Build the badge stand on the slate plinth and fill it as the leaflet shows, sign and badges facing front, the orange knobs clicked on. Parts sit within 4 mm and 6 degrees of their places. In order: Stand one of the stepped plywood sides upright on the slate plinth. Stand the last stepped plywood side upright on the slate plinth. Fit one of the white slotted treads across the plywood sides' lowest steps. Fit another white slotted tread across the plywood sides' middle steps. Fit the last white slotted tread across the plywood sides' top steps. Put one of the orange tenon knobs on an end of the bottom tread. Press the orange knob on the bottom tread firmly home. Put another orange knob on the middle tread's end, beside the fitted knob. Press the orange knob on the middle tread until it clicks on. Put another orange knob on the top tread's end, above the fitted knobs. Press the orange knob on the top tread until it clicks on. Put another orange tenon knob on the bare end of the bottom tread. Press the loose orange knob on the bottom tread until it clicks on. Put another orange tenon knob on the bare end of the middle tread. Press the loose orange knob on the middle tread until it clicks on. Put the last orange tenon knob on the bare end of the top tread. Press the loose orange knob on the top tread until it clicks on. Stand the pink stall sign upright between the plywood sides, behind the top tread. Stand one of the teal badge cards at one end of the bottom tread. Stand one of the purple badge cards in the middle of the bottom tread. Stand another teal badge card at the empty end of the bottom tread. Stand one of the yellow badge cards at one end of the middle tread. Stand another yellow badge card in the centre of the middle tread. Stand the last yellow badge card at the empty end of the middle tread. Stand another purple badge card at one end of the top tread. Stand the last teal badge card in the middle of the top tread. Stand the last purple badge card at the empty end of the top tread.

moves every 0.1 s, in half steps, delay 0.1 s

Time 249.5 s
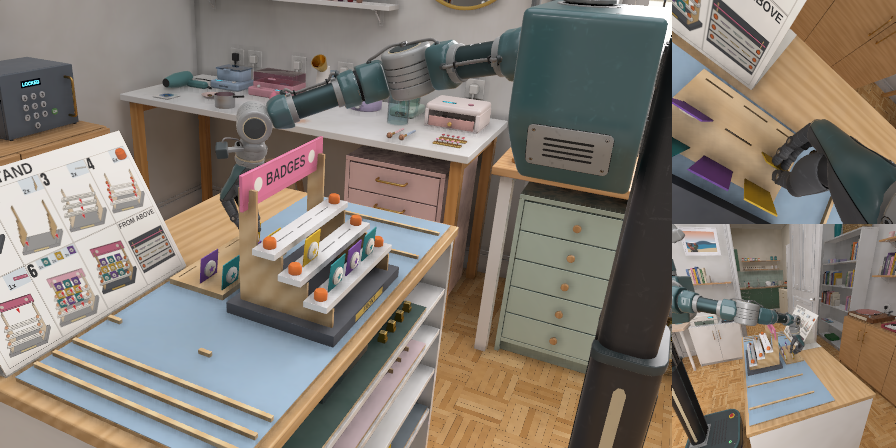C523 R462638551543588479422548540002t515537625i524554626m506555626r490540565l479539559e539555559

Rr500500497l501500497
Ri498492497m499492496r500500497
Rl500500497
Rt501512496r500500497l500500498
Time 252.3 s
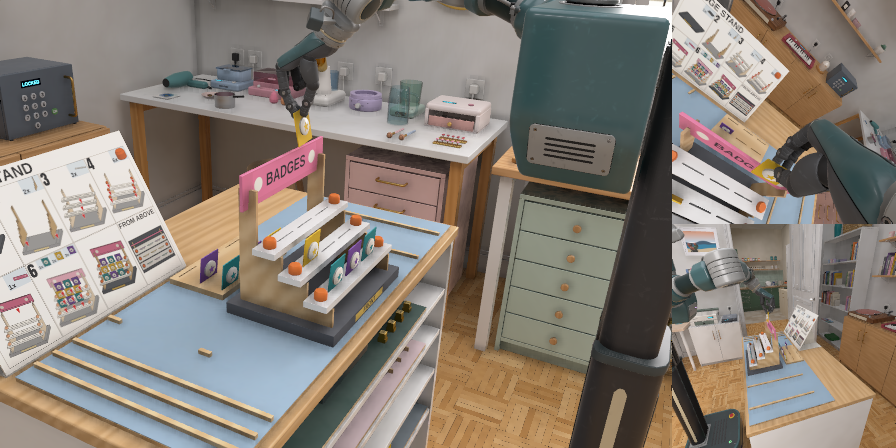C523 R491572524505600506411502545000t515540623i524552625m506553624r490542556l478542551e559514577

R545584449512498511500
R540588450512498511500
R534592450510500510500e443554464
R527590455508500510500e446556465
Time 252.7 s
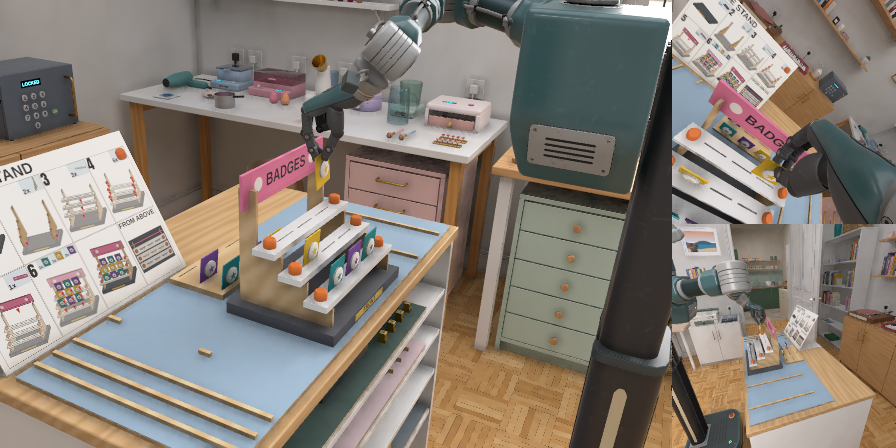C523 R500590514496599514411490544000t515540623i524552625m506553624r490542556l478542551e548525571

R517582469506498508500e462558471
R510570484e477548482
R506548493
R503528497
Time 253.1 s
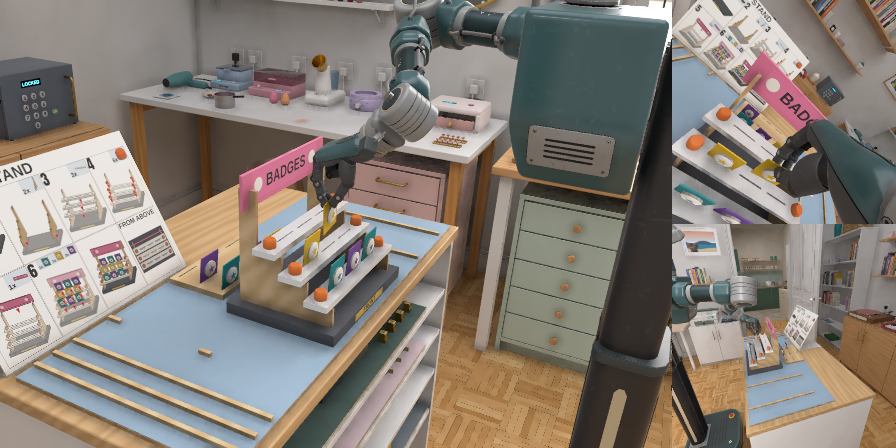C523 R503607509492598518411485543000t515540623i524552625m506553624r490542556l478542551e542535566

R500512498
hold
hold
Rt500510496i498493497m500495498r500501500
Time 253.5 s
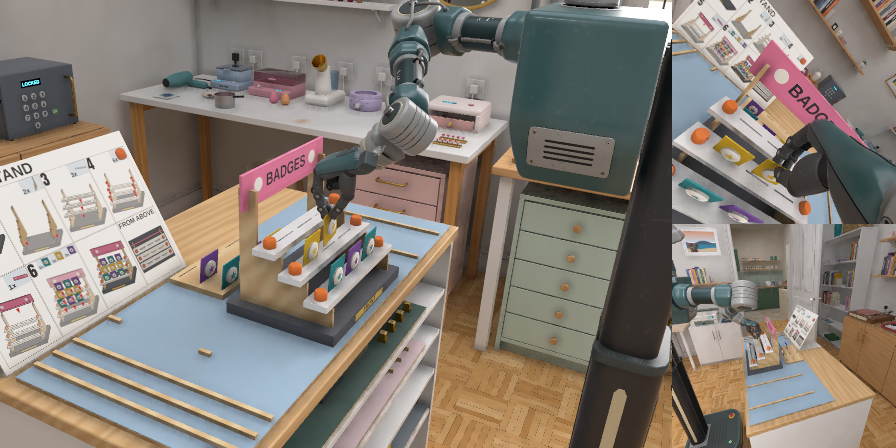C523 R503610509492598518411485543000t515540623i524552625m506553624r490542556l478542551e542536566

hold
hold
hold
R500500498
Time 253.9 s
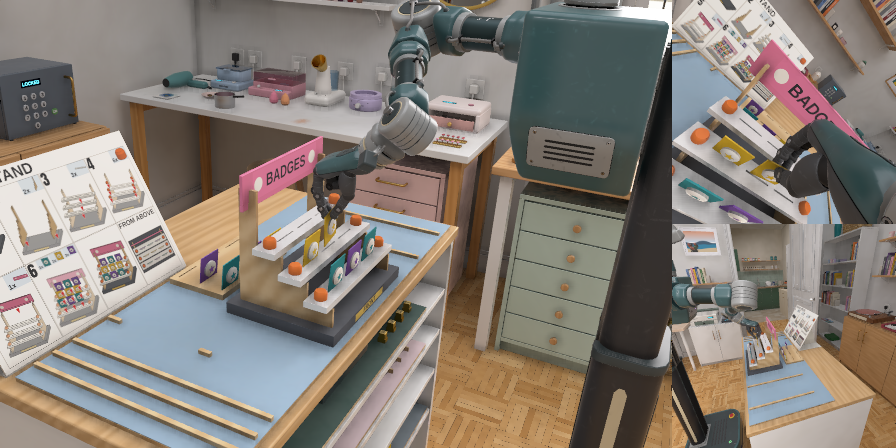C523 R503610509492598518411485543000t514540623i523552625m506553625r490543556l478542551e542536566

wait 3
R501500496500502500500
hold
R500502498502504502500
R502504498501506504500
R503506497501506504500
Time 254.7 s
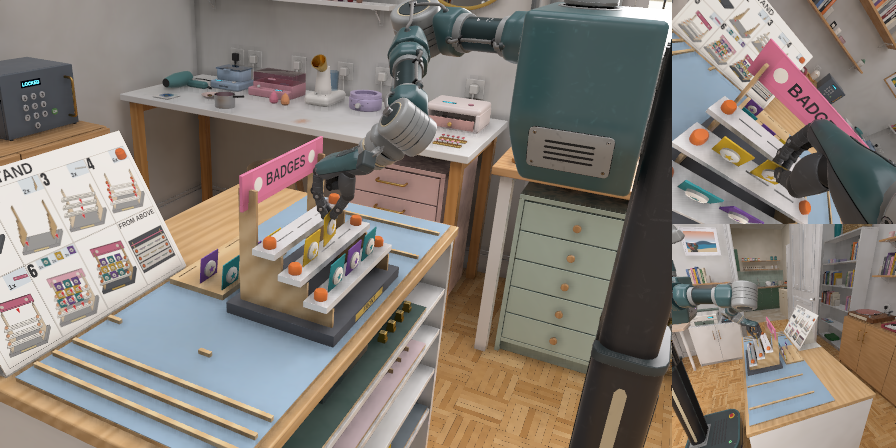C523 R503610509491598518412484545000t514540623i523552625m506553625r490543556l478542551e542538566

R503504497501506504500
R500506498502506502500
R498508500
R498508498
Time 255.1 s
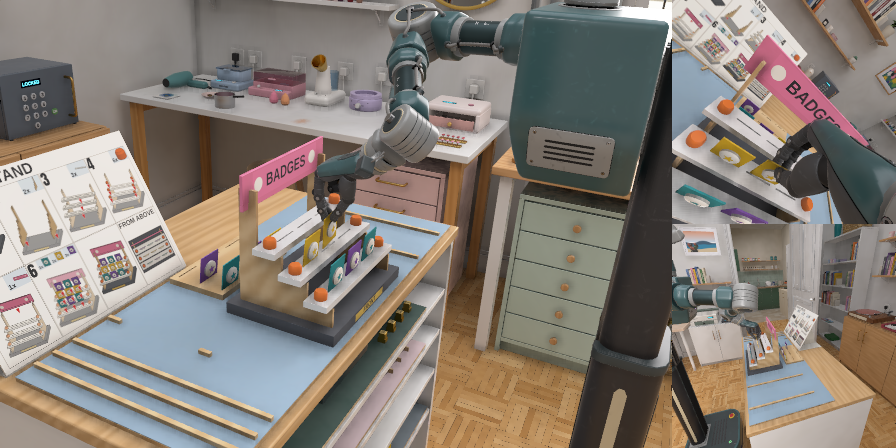C523 R503612510490598519415481549000t514540623i523552625m506553625r490543556l478542551e541540565

R499506496
R499506494500500502500
R500500498500500500500
R502502498
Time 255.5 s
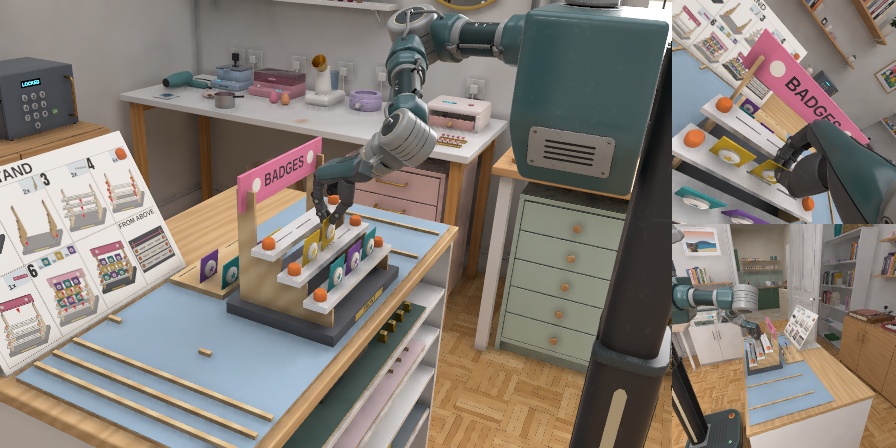C523 R502612509489598519415481549000t514540623i523551625m506553625r490543556l478542551e541540565

R500502498
hold
hold
hold
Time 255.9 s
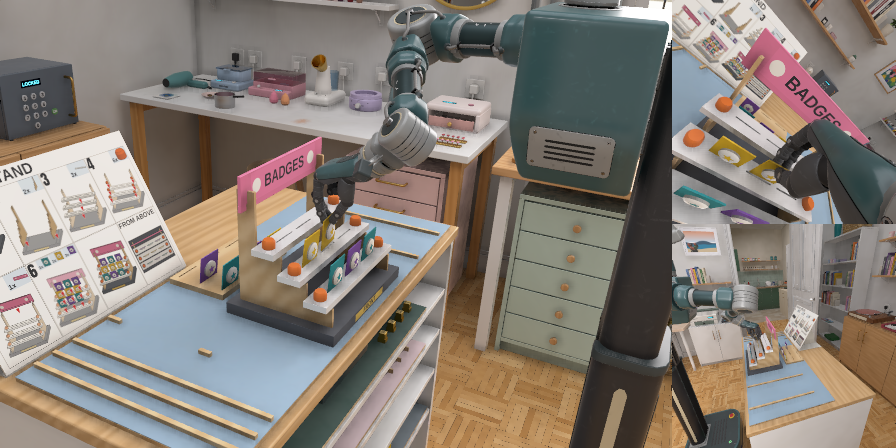C523 R502612510489598519415481549000t514540623i523551625m506553625r490543556l478542551e541540565

R502498498
R502494498
R499490496502502498500
R497490493505504497500
R496492491505504497500
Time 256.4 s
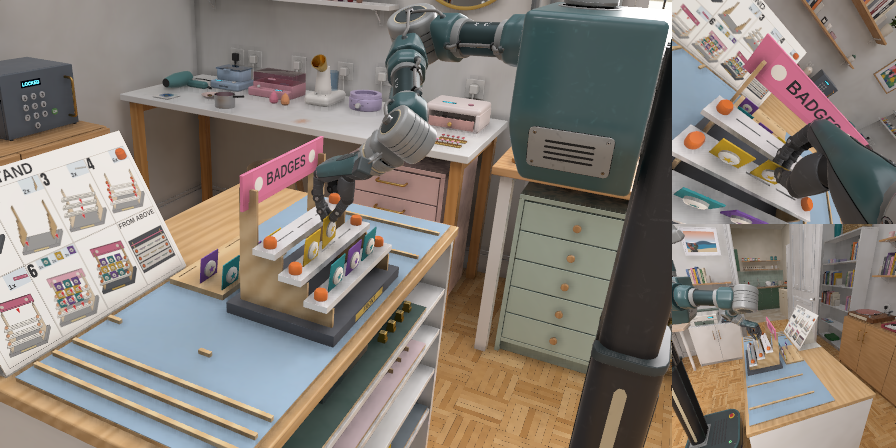C523 R502611509491597521415482549000t514540623i523551625m506553625r490543556l478542551e540540564

R497496493505502497500
hold
hold
hold
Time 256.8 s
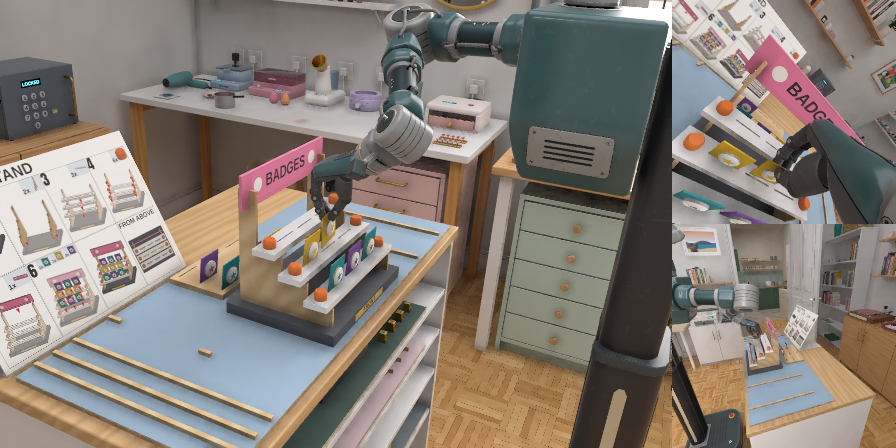C523 R502610509492597523415482550000t514540623i523551625m506553625r490543556l478542551e539540562

hold
Rt502510497i499495498m500494497
hold
hold
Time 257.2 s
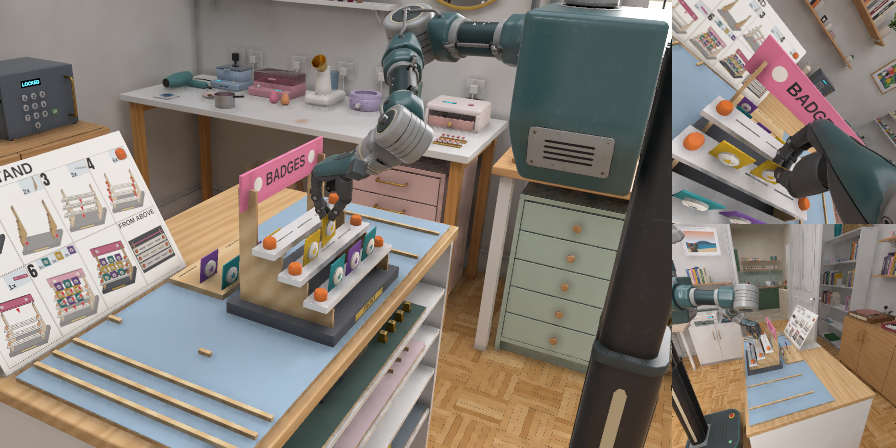C523 R502610509492597523415482550000t514540623i523552625m507553625r490543556l478542551e539540562

R500500498500500502500
R502502498
R504506499497502503500
R504508499497502503500
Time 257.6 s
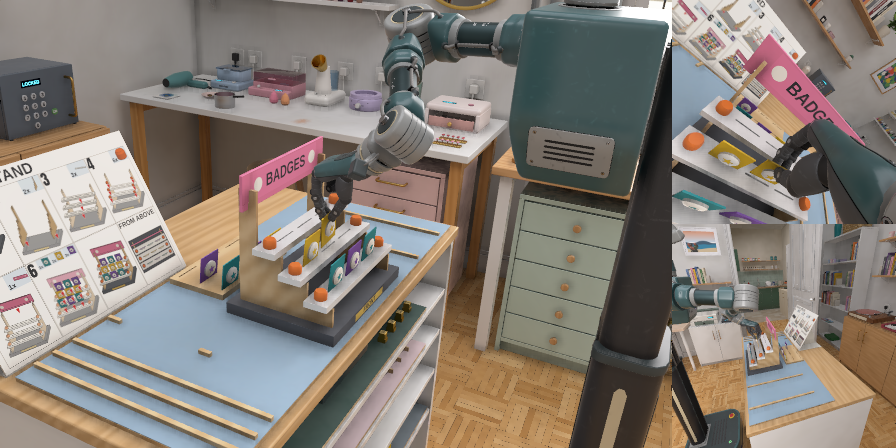C523 R502611509491597522416481551000t515540623i523552625m507553625r490543556l478542551e539540563

R502508498
R501508496500500502500
R499508494
R500498498
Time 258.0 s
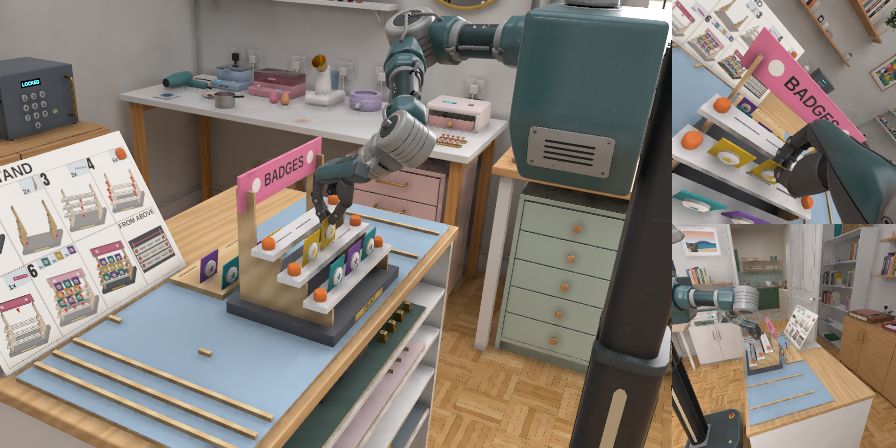C523 R502612509489597521416480551000t514540623i523552625m507553625r490543556l478542551e540542563

R500498498
hold
hold
hold
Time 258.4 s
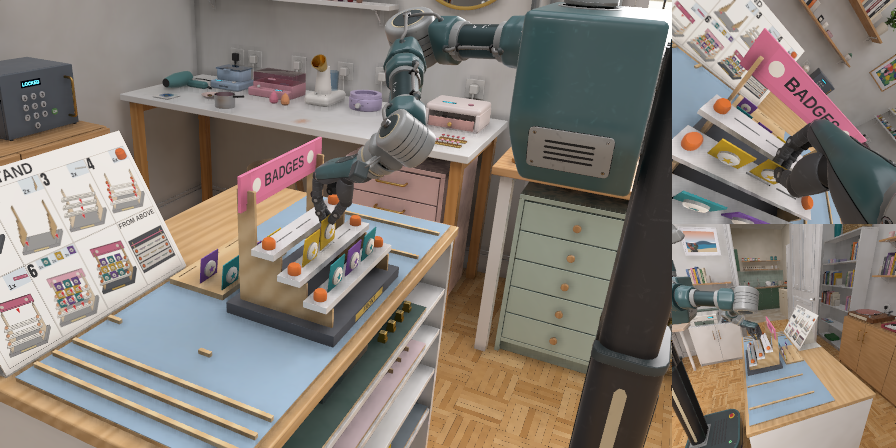C523 R502612509490597521416480551000t515540623i523552625m507553625r490543556l478542551e540541563

hold
hold
R500496498
R500492498
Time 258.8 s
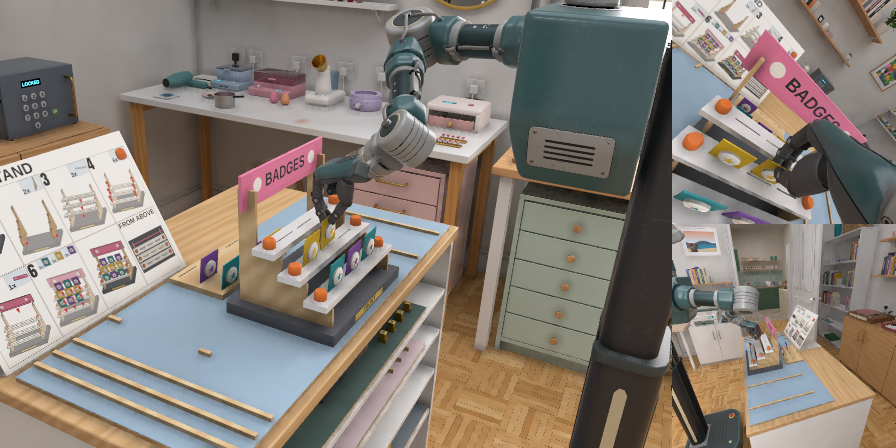C523 R502612509490597521416480551000t515540623i523552625m507553625r490543556l478542551e540541563

R498488498500498498500
R499488496501496496500
R499492496
R498496498500498498500
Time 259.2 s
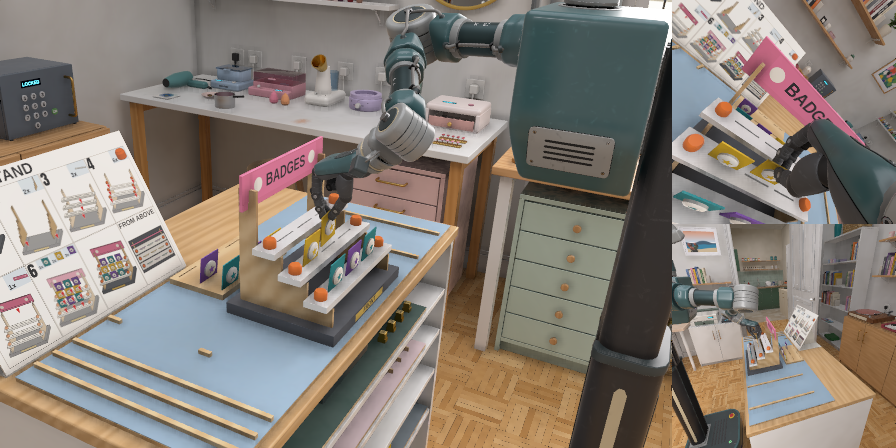C523 R502610509491597521415482549000t515540623i523552625m507553625r490543556l478542551e540540564

R498498498
hold
hold
R503502497
R503504497500500502500
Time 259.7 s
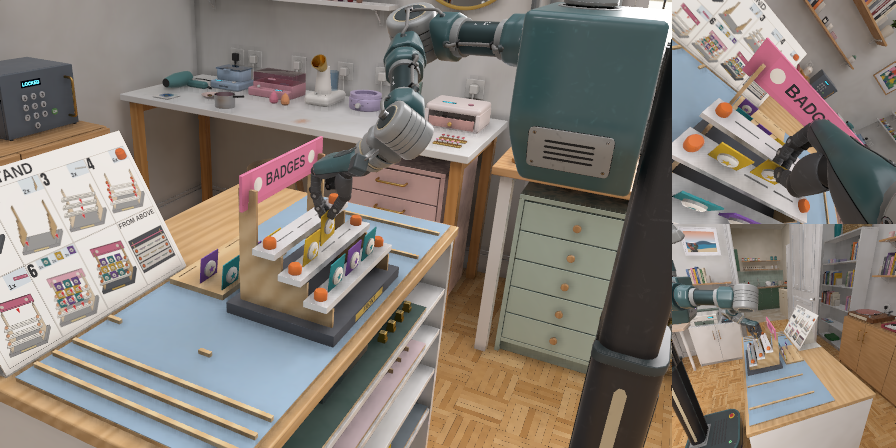C523 R502610509492597521415482549000t515540623i523552625m507553625r490543556l478542551e540539564

R504506499
R506506499500500502500
R504508499498500502500
R500508498
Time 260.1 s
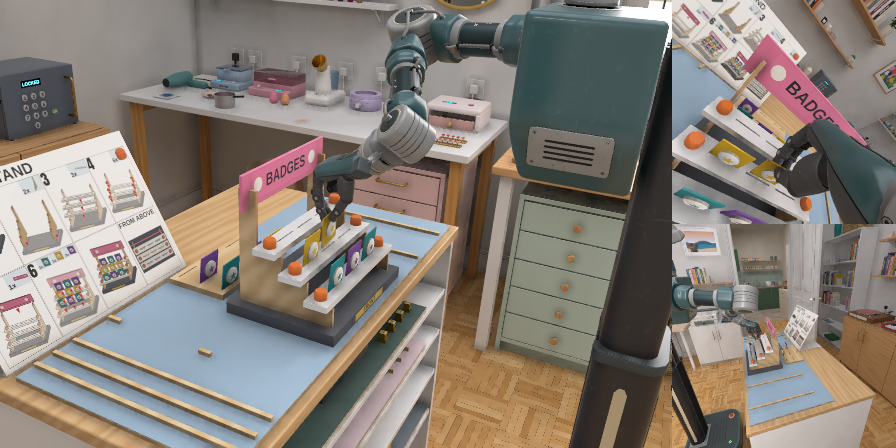C523 R502611509490598520415482549000t515540623i523552625m507553625r490543556l478542551e541541565

R500508498
R499508496
R501500496
R502500498
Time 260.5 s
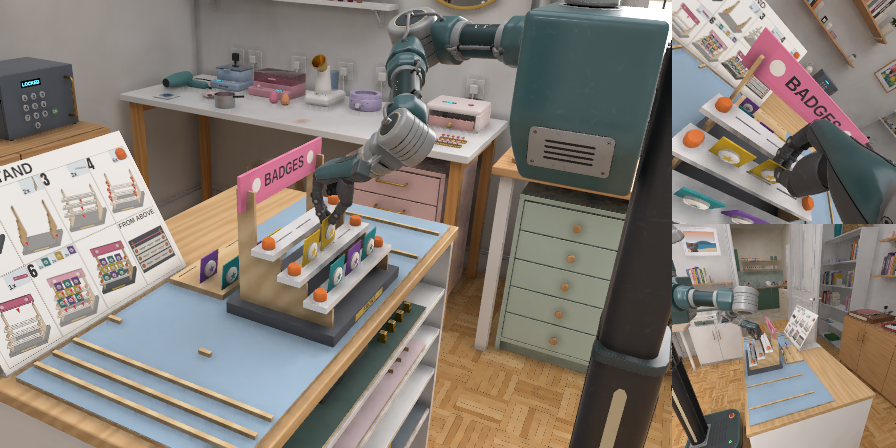C523 R502612509490598519415482549000t514540623i523552625m507553625r490543556l478542551e541541565

hold
hold
hold
hold
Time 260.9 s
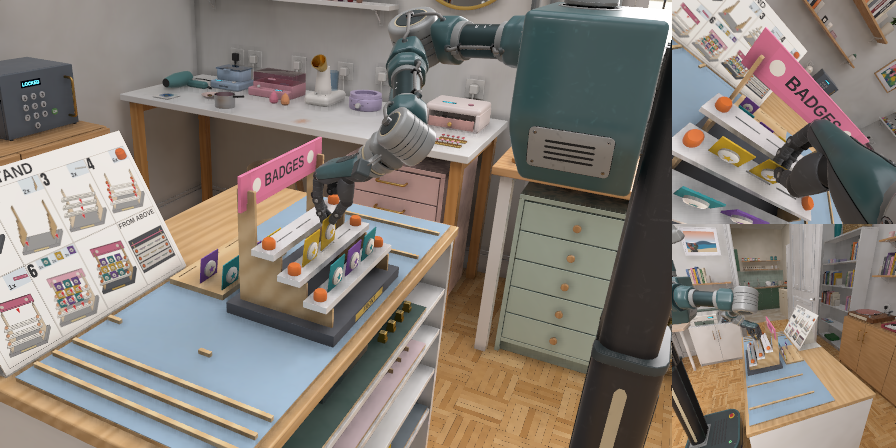C523 R502612510490598519415482549000t515540623i523552625m507553625r490543556l478542551e541541565

R500498498
R500492498
R499488496502498498500i499495498m499493496
R499490494505498495500
R499494494505500495500
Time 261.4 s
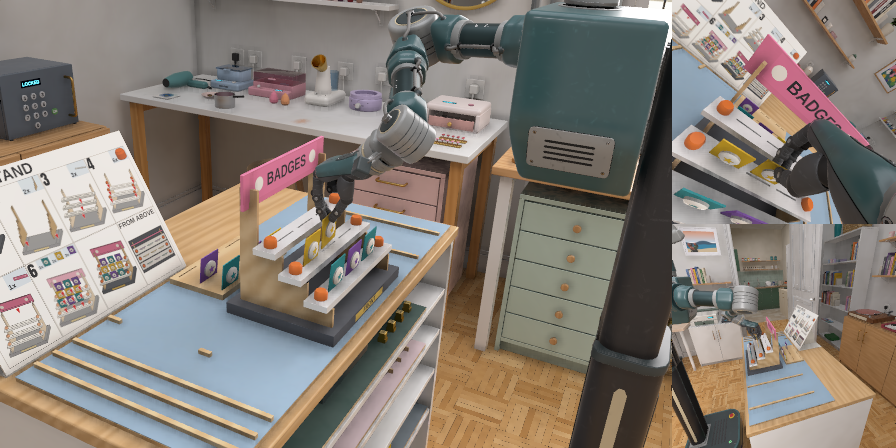C523 R502611510491598520414482548000t515540624i523552625m507553625r490543556l478542551e541540564

R497496493505500497500
R499498496
hold
hold
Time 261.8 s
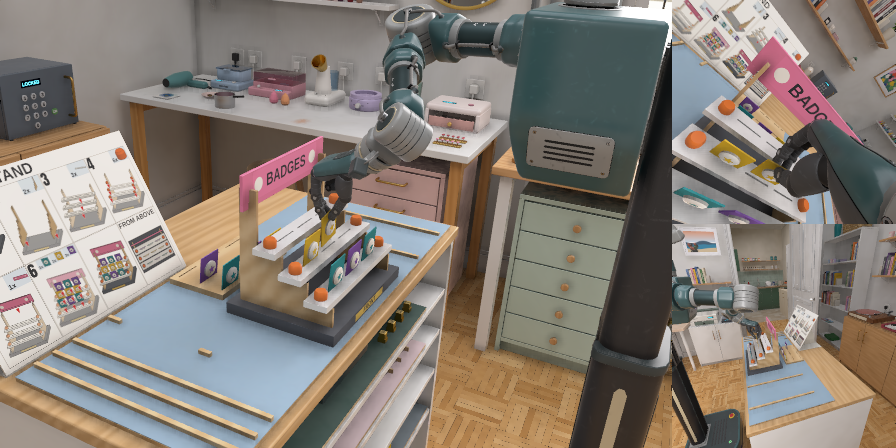C523 R502610509493597523414483548000t515540624i523552625m506553624r490543556l478542551e540540563

hold
hold
hold
hold
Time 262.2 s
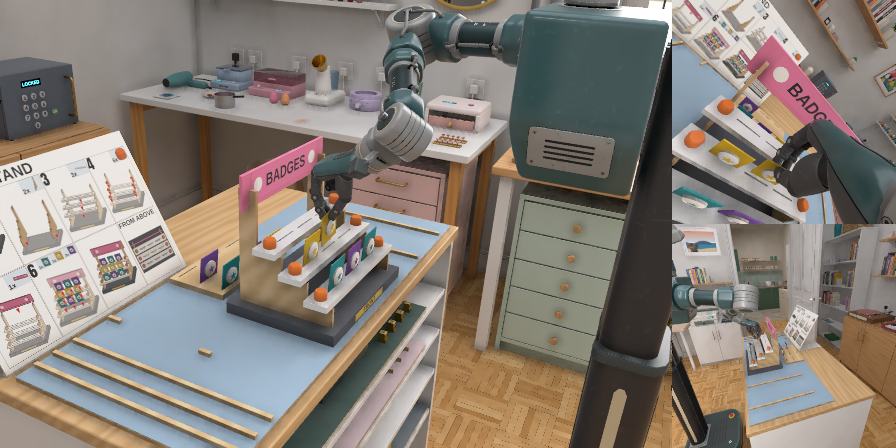C523 R502610509493597523414483548000t515540624i523552625m506553624r490543556l478542551e540540563

hold
R502502498
R502502498498500502500
R504504499495500503500
R506504499495498503500
R504506499495498503500
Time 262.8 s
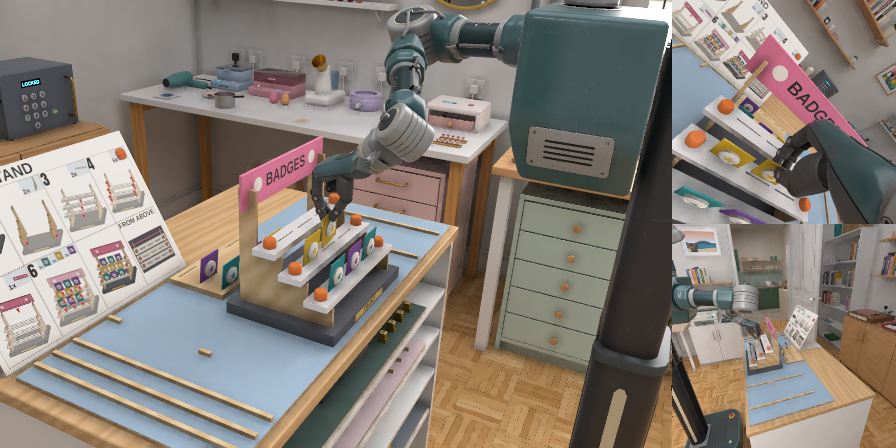C523 R503611510492598520414483548000t515540624i523552625m506553624r490543556l478542551e541541565

R502508498495498503500
R500508498
R498508498
R499506494498500502500
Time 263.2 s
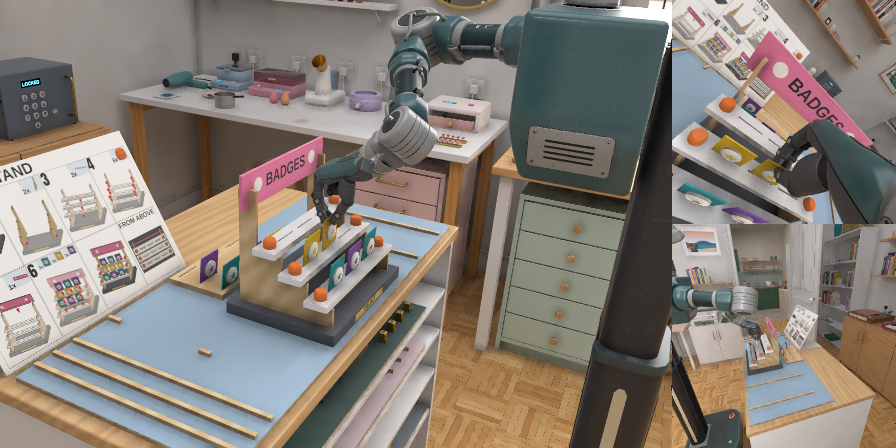C523 R502613510490598517414483547000t515540624i523552625m506553624r490543556l478542551e543542566

R500504492496500501500
R501502496493500503500
R502504500493500505500
R503504503492500506500m499495497
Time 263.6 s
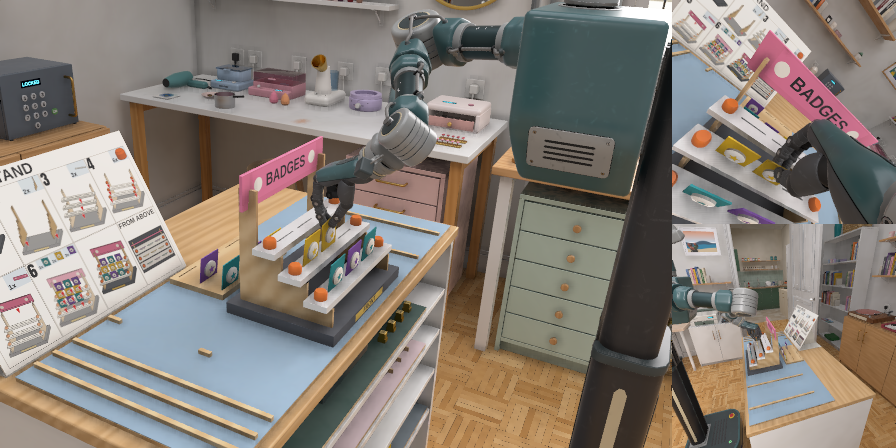C523 R502614509488598513414483548000t515540624i523552625m506553624r490543556l478542551e544543568

R505506503491500504500e519500517
R501500496502500498500
hold
hold
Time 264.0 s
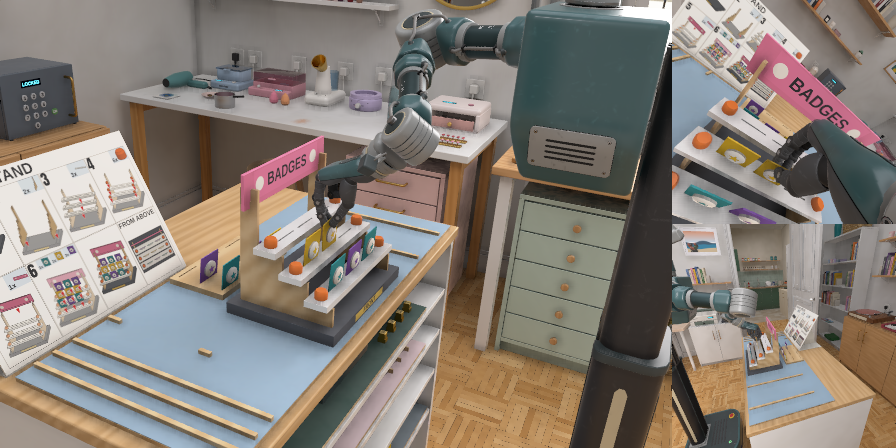C523 R502614509487598512414483548000t515540623i524552625m506553624r490543556l478542551e544543568

hold
hold
hold
R500496498
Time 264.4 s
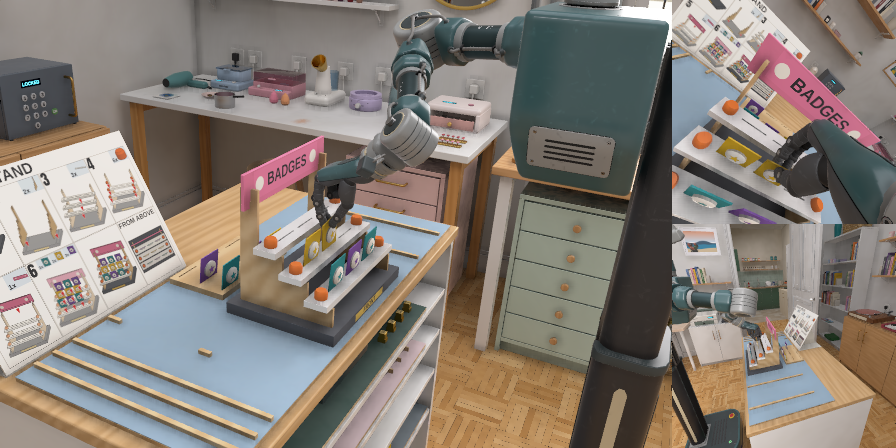C523 R502614509487598512414483548000t515540623i524552625m506553624r490543556l478542551e544543568

R500490498
R500482498
R501478496
R501484496503500505500
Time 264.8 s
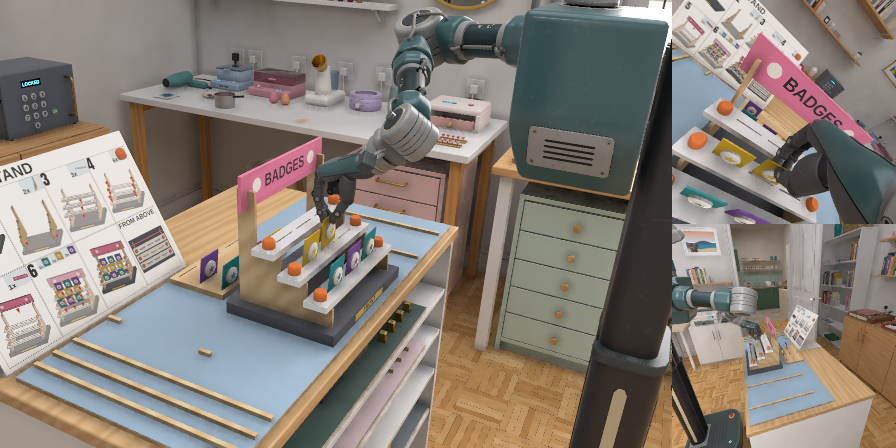C523 R502611509487598512414483548000t515540623i524552625m506553624r490543556l478542551e545541568

R502494498506502508500
R504498501506502508500
R502498500506500508500
R502498498507500506500
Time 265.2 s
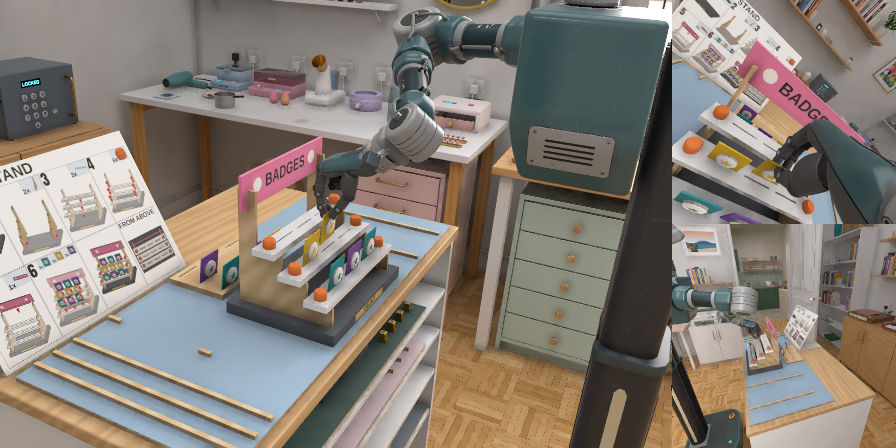C523 R502610510482597517416476548000t515540623i524552625m506553624r490543556l478542551e544542567

R502500498
hold
hold
hold
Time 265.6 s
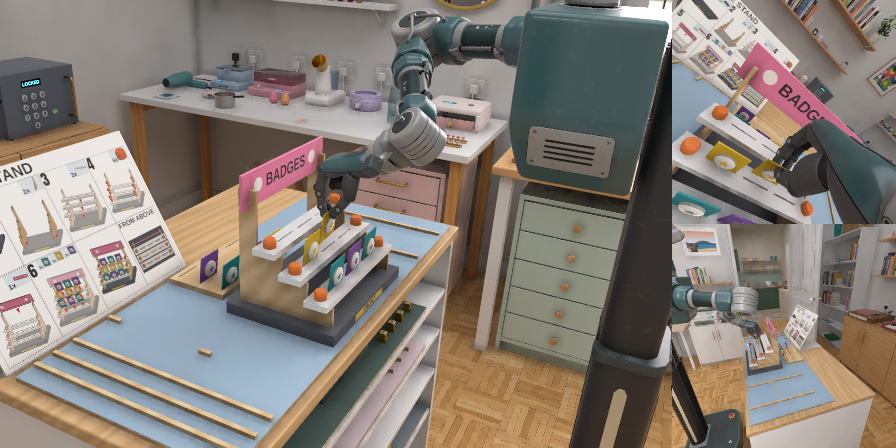C523 R503610510481596518416474548000t515540623i524552625m506553624r490543556l478542551e543542567

hold
Rt500510497m500495499
hold
hold
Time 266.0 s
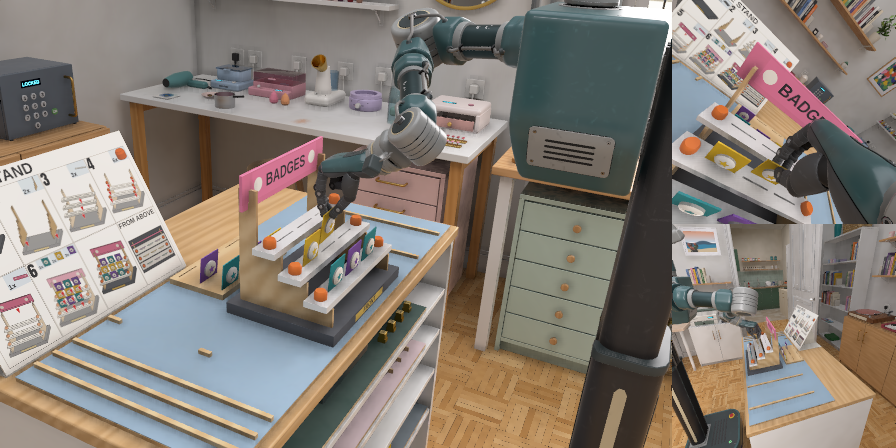C523 R503610510481596518416474548000t514540624i524552625m506553625r490543556l478542551e543542567

Rt501511496i499494498m500494497
R501500496498500498500
R501502496497498495500
R501504496497498493500
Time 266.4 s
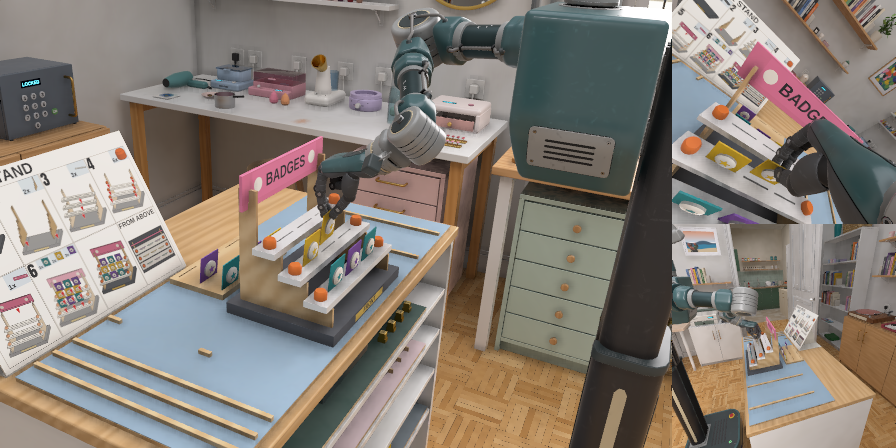C523 R503610510483597517415477547000t514540624i524552625m507553625r490543556l478542551e544542567

R501506496496498491500
R499506496496498491500
R499506496497498493500
R499506496
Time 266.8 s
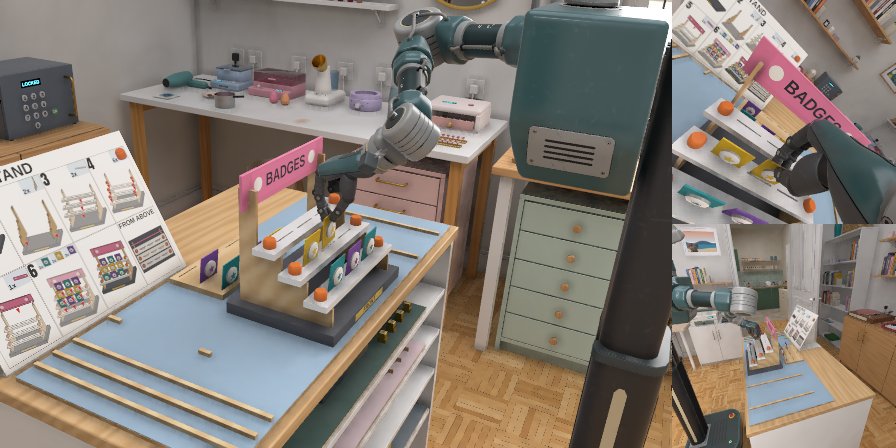C523 R503611510489598514413483547000t514540624i524552625m507553625r490543556l478542551e545542568

R498508498498500500500m499493496
R498508498
R499506494498500502500
R500504492496500501500
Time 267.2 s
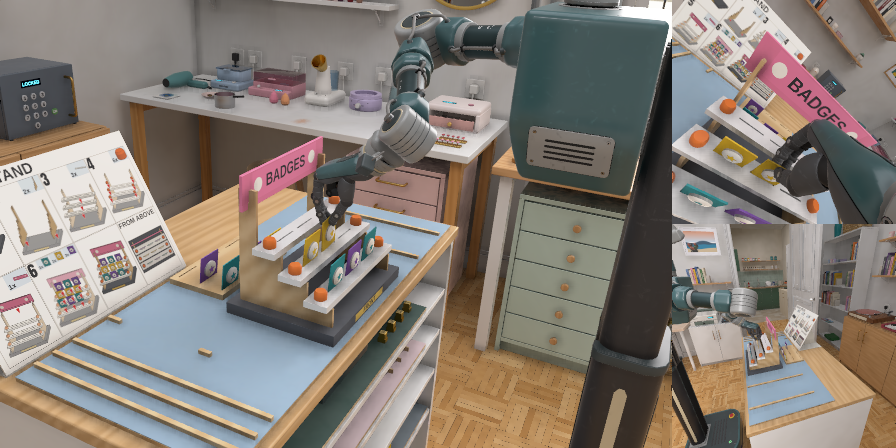C523 R502613509489598513413484547000t514540624i524552625m506553625r490543556l478542551e545543568

R501504494493500503500
R504504499491500504500
R505504503490500506500e519496517
R503504505493500505500
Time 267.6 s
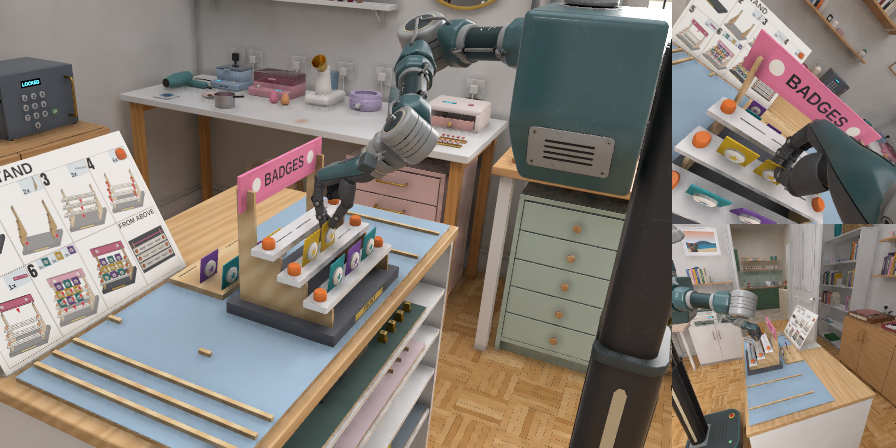C523 R503614509486599507414484548000t514540624i524552625m506553625r490543556l478542551e548543571

R501504504493500503500
R503506505494500501500
R503506503496500499500
R501500496500500500500
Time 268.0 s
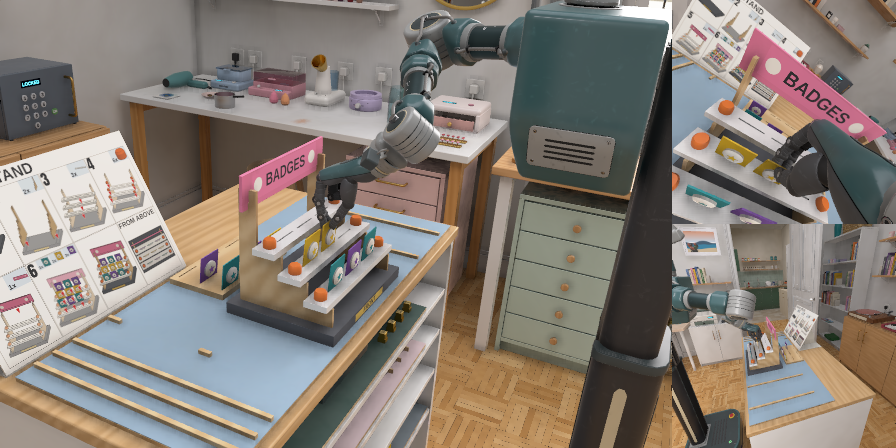C523 R503615510485599502414486549000t514540624i524552625m506553625r490543556l478542551e551543573

hold
hold
hold
R502500498
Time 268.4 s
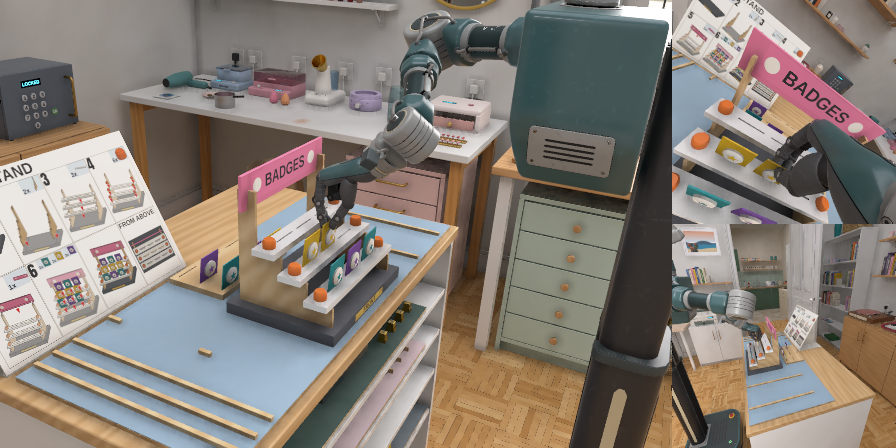C523 R503615510485599503414485549000t514540624i524552625m506553625r490543556l478542551e550543573

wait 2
Rt501510497m499495498
Rt501505499i499497499m500498499
Rt500499500i500501500m501500500
Rm500501500
Rt500498500i500502500m500502500
Rt500498500i500502500m500502500
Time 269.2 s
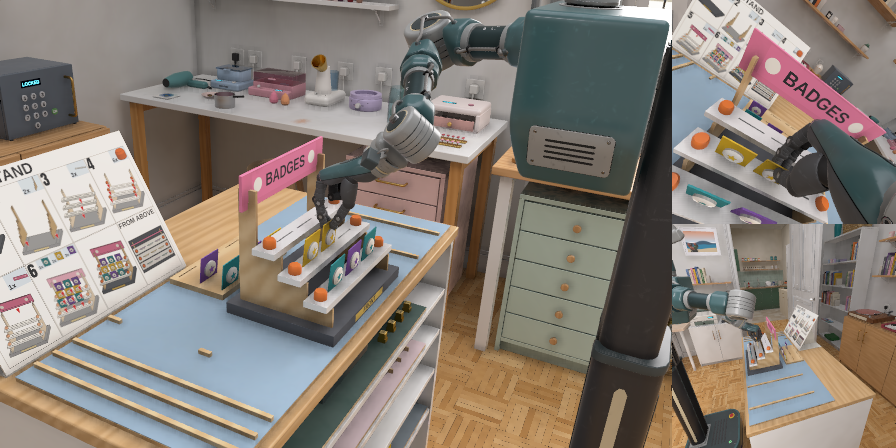C523 R503615510485599503414485549001t514538624i524553625m506554625r490543556l478542551e550543573

Rt500496500i500504500m500504500
Rt500496500i500506500m500505500r500498503l501498502
Rr500497504l500499503
Ri500504500m500503500r500498506l501498506
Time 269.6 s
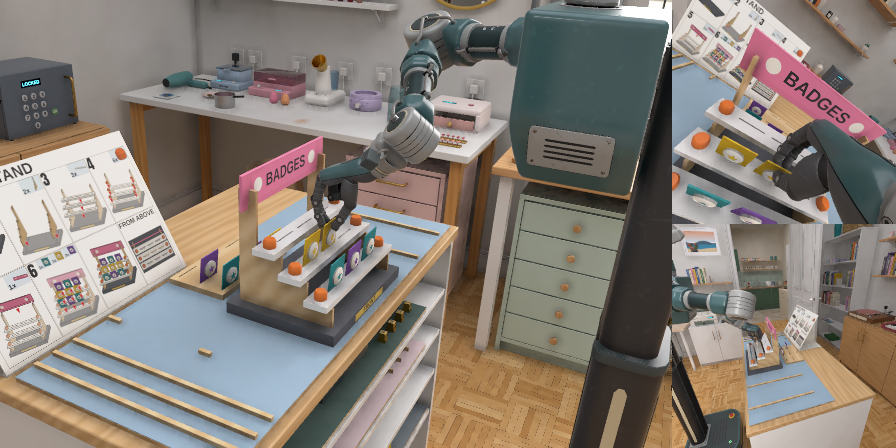C523 R503615510485599503414485549010t514534624i524559625m506559625r490541558l478540553e550544573

Rl500499505
R503492497t501499500r500500503l500499502
R505482495r500500502l500500502
R507464495500500498500r500500502
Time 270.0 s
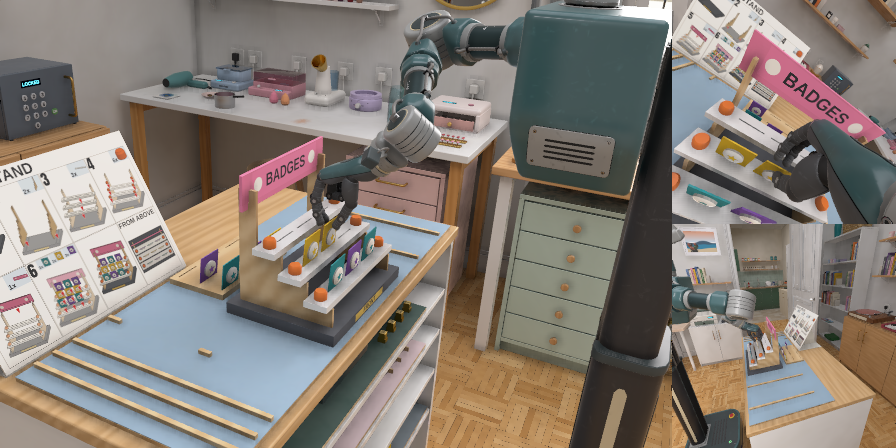C523 R503613510485599503414485549012t515533624i524561625m506561625r490540563l478539557e551543573

R507444497498500498500t500498500i500502500m500502500r500500502
R496424507497500493500r500500502l500500501e517440516
R483410519497500487500
R470406530494500482500l501500501
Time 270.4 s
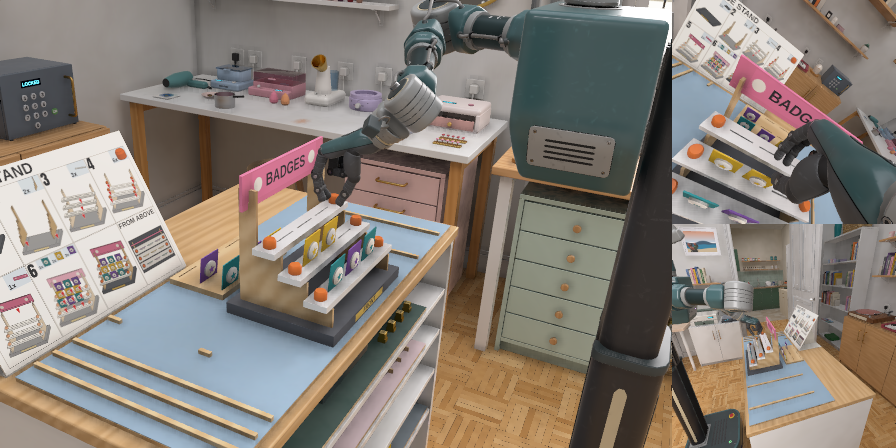C523 R502598512490600501413491549016t515531624i524562625m506562625r490540565l478539559e554531576

R460410538492500482500
R451418544490498481500e536444512
R442430548490498479500
R437452551490498479500
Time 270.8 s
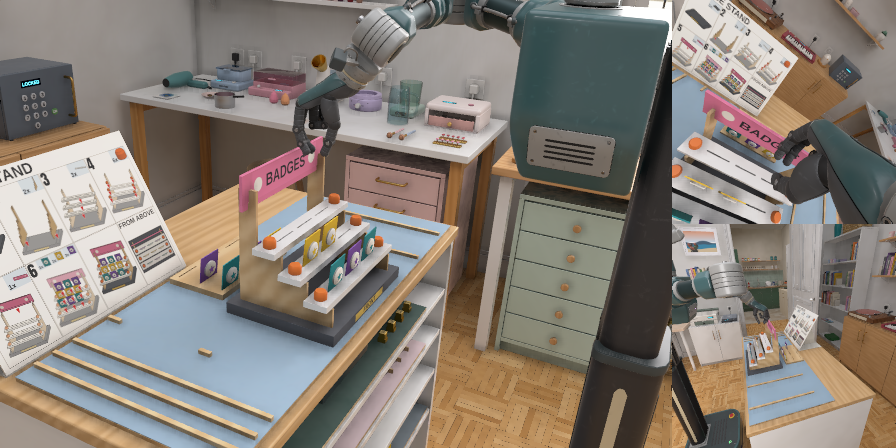C523 R492580522505600495413507548016t515531624i524563625m506563625r490540566l479539559e561519579

R436478553490498481500
R436508555492498482500
R438530556492498480500
R444554549492498482500e467528484
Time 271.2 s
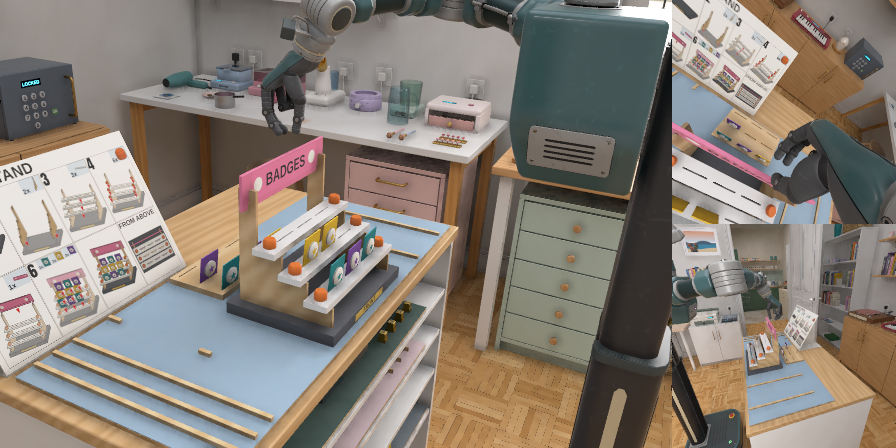C523 R479580534521597488414524546016t515531624i524563625m506563625r490540566l479539559e558522578

R453572543492500482500
R465588535494500482500
R475598529493498484500
R482600525493498484500
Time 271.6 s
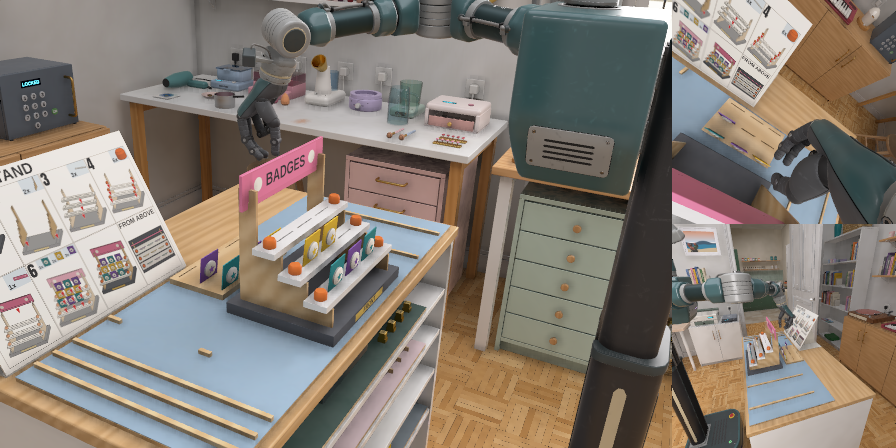C523 R470599542535592482418539543016t515531624i524563625m506563625r490540566l479539559e550532573

R484600525493500484500e467554472
R486600524493500486500e463556467
R489598520493500486500e467560464
R499588512494500488500e477556468
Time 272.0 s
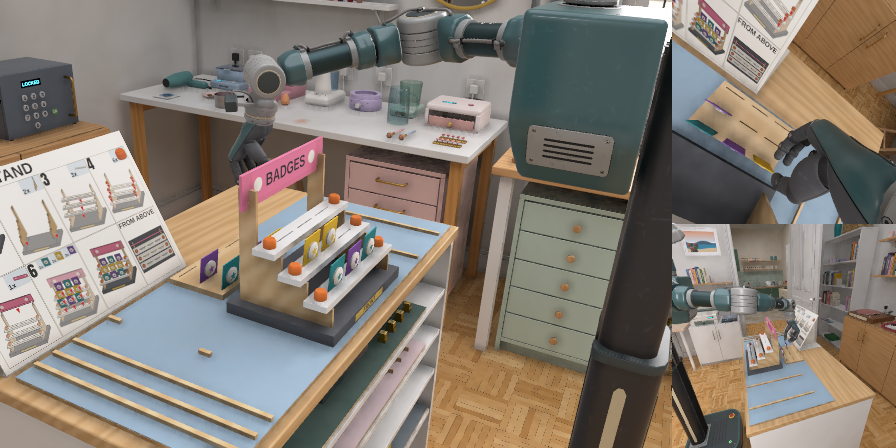C523 R467620548546586476424552540016t515531624i524563625m506563625r490540566l479539559e543544567

R510570502497500493500e488542479
R515548495
R516528491
R510512492
